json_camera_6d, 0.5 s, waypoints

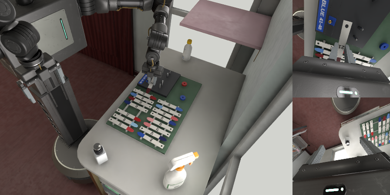R -349 -30 728, -2 64 77, 63 -59 51, 110. L 33 -89 1196, -2 64 77, 93 28 -22, 20. Base. Camera 952, 2 -64 -77
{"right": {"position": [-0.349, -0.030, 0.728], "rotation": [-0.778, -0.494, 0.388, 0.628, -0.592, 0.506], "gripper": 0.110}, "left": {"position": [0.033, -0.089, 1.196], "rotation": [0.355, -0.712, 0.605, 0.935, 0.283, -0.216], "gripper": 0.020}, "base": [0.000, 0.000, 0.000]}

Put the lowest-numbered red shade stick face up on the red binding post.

{"right": {"position": [-0.349, -0.030, 0.727], "rotation": [-0.778, -0.494, 0.388, 0.628, -0.591, 0.507], "gripper": 0.110}, "left": {"position": [0.097, -0.168, 1.263], "rotation": [-0.596, -0.627, 0.502, 0.803, -0.452, 0.388], "gripper": 0.014}, "base": [0.000, 0.000, 0.000]}
